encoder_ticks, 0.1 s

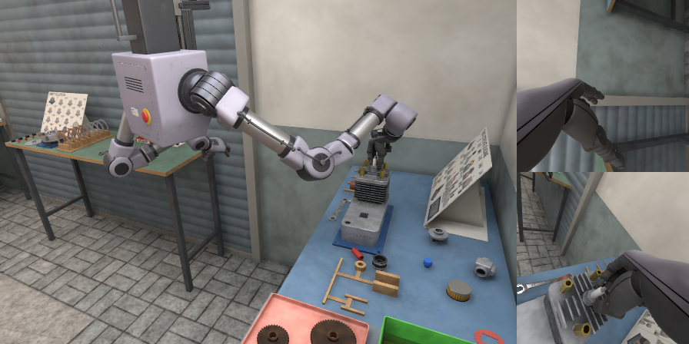R joints 36 35 81 65 -97 -53, 567 -425 209, 0 0 -100, 54 84 0, 24, tips 13 26 125, 22 66 125, 5 66 125, -11 40 66, -27 37 59. L joints -30 12 139 158 60 165, 346 282 111, 24 63 -74, -96 26 -9, 96, tips 15 12 123, 26 -105 124, 5 -106 125, -16 -106 122, -40 -102 103. Torso joints 482. Base. Camera -463 -997 707, 58 70 -42, 75 -66 -6
2452,2447,2964,2783,940,1446,24,13,26,125,22,66,125,5,66,125,-11,40,66,-27,37,59,1709,2186,3631,3849,2736,3924,96,15,12,123,26,-105,124,5,-106,125,-16,-106,122,-40,-102,103,482,0,0,2048

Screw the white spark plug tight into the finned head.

2400,2473,3038,2819,954,1487,23,15,28,125,22,66,126,5,66,125,-12,40,65,-27,38,58,1713,2192,3630,3851,2739,3927,96,15,12,123,26,-105,124,5,-106,125,-16,-106,122,-40,-102,103,482,0,0,2048
